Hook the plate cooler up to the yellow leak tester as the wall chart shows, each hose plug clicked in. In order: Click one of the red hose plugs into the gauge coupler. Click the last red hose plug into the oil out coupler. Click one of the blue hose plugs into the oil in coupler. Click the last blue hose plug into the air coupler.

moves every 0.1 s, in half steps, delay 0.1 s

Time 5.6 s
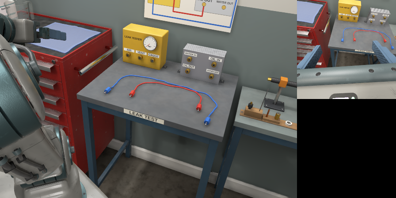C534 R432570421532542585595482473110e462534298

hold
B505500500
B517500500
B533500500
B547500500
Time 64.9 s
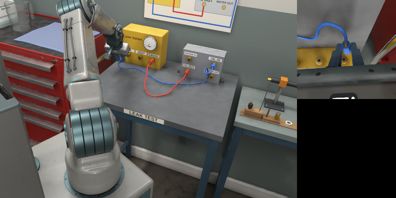C534 R471654561517585549406500533019e442563455

hold
hold
hold
hold
R506498504500502500500
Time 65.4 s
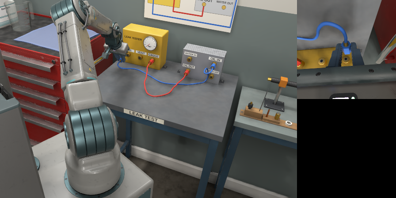C534 R471654561520585549407500537019e441564456

R512496510
R514496514500502500500
R512498514500502500500
R508498516
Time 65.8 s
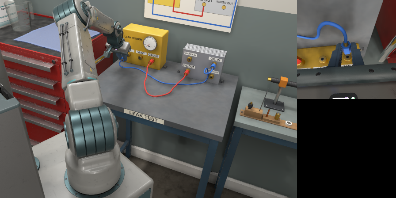C534 R474653564520585548408500539019e442566457

R508498514
R510498514
R508498514
R506500516
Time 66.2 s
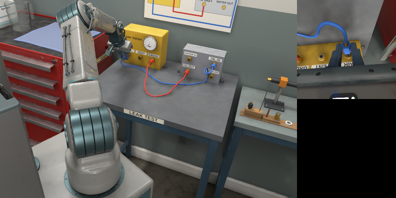C534 R476653567521585548408500539019e443569459

R506500514
R504500508
hold
hold
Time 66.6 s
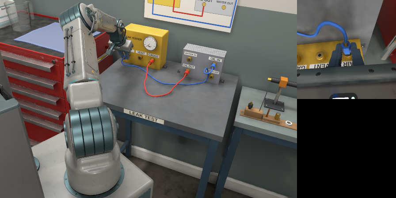C534 R476653569520586548408500539019e445571460

R504500512
R506500520504500500500
R508500526
R510498528504500498500
R512498534
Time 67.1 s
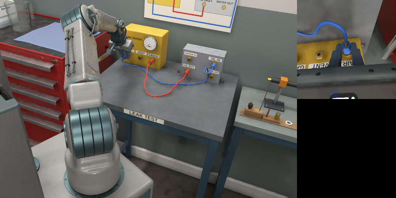C534 R476653570520586547408500540019e446573461

R514498536508498498500
hold
hold
R506498518
